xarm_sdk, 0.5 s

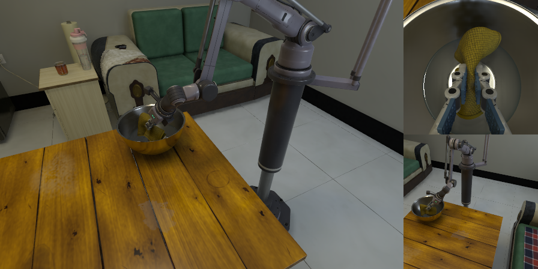R 261 -471 726, -25 -61 -75, -92 38 -1, 9. Camera 888 -43 1227, -76 -27 -60, -33 94 -1
arm.set_servo_cartesian([260.7, -470.8, 726.3, -179.4, -41.6, -113.0])
arm.set_gripper_position(73)

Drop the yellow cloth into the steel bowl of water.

arm.set_servo_cartesian([261.5, -470.4, 737.0, -179.4, -41.5, -112.9])
arm.set_gripper_position(583)
